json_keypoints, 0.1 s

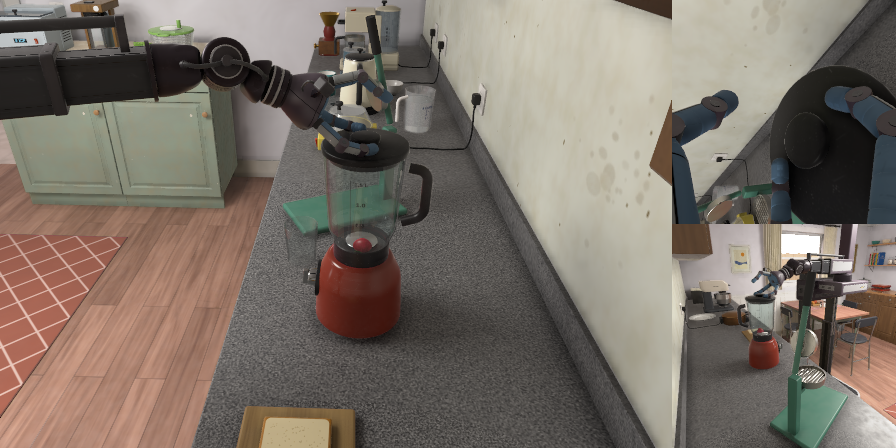R 191 -811 398, 3 -91 -42, -1 42 -91, 84, tips 0 -51 146, 45 21 146, -44 20 147. Camera -603 -652 692, 85 -11 -51, -13 -99 1
{"arm": {"points": [187.6, -702.4, 448.2, 192.2, -833.0, 444.8, 190.7, -789.4, 350.7], "thumb": [0.0, -51.5, 146.4], "index": [45.0, 20.8, 146.4], "middle": [-44.0, 20.5, 146.6]}}

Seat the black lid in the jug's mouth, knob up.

{"arm": {"points": [188.4, -706.0, 443.1, 192.9, -837.5, 437.7, 191.1, -789.0, 341.0], "thumb": [0.0, -52.0, 146.4], "index": [44.8, 26.5, 146.6], "middle": [-45.5, 26.6, 146.6]}}
